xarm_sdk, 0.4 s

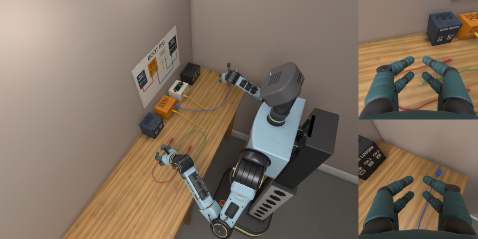R 416 -468 939, 37 -63 -68, -87 -49 -2, 18, tips 19 -17 131, 19 17 131, -19 17 131, -19 -17 131. L 501 230 954, 76 -21 -61, -26 -97 0, 15, tips 19 16 131, 19 -15 131, -19 -16 131, -19 16 131. Base. Camera 103 587 1945, 34 -48 -80, -87 -48 -8
right.set_servo_cartesian([416.4, -467.7, 938.7, -178.3, -46.8, -61.6])
right.set_gripper_position(134)
right.move_thumb(18.6, -16.9, 131.0)
right.move_index(18.6, 16.9, 131.1)
right.move_middle(-18.6, 16.9, 131.0)
right.move_ring(-18.6, -17.0, 131.3)
left.set_servo_cartesian([501.4, 230.0, 953.7, 179.8, -52.1, -14.9])
left.set_gripper_position(116)
left.move_thumb(18.6, 15.9, 131.2)
left.move_index(18.6, -15.5, 130.7)
left.move_middle(-18.6, -16.2, 131.2)
left.move_ring(-18.6, 15.8, 130.9)
base.move(0.0, 0.0, 0.0)

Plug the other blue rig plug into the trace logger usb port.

right.set_servo_cartesian([394.6, -549.3, 920.2, -179.6, -48.5, -80.8])
right.set_gripper_position(135)
right.move_index(18.6, 16.3, 131.2)
right.move_middle(-18.6, 17.0, 131.0)
right.move_ring(-18.6, -17.1, 131.2)
left.set_servo_cartesian([501.5, 230.1, 953.6, 179.8, -52.1, -14.9])
left.move_index(18.6, -15.5, 130.6)
left.move_middle(-18.6, -16.6, 131.3)
left.move_ring(-18.6, 15.7, 130.9)
base.move(0.0, -0.2, 0.0)
